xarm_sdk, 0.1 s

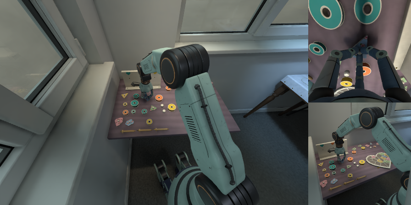R 554 56 33, 0 1 -100, 54 -84 0, 7, tips 0 -11 146, 10 5 146, -11 6 146. Base. Camera 53 184 632, 57 -21 -79, -35 -94 0
arm.set_servo_cartesian([554.3, 56.1, 33.2, -179.9, -0.4, 32.7])
arm.set_gripper_position(43)
arm.move_thumb(0.0, -11.1, 145.9)
arm.move_index(9.7, 5.4, 145.8)
arm.move_middle(-11.1, 6.0, 145.7)
base.move(0.0, 0.0, 0.0)

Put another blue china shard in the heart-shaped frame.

arm.set_servo_cartesian([536.7, 41.4, 61.9, -179.9, -0.4, 40.9])
arm.set_gripper_position(0)
arm.move_thumb(0.0, -5.9, 143.4)
arm.move_index(1.0, 0.7, 140.7)
arm.move_middle(-3.0, 1.9, 141.6)
